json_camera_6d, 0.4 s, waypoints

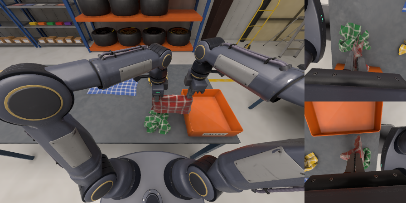R 185 -30 508, 0 61 79, 2 79 -61, 2. L 23 -15 521, 0 62 79, -2 -79 62, 8. Base. Head 0 52. Camera 1459, 0 -61 -79
{"right": {"position": [0.185, -0.030, 0.508], "rotation": [1.000, -0.016, 0.015, 0.021, 0.790, -0.613], "gripper": 0.002}, "left": {"position": [0.023, -0.015, 0.521], "rotation": [-1.000, 0.015, -0.012, -0.019, -0.788, 0.615], "gripper": 0.008}, "base": [0.000, 0.000, 0.000], "head": [0.000, 0.909]}

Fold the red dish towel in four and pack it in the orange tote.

{"right": {"position": [0.185, -0.030, 0.508], "rotation": [1.000, -0.017, 0.013, 0.022, 0.790, -0.613], "gripper": 0.000}, "left": {"position": [0.022, -0.015, 0.521], "rotation": [-1.000, 0.017, -0.010, -0.019, -0.789, 0.615], "gripper": 0.005}, "base": [0.003, -0.082, 0.004], "head": [0.000, 0.908]}
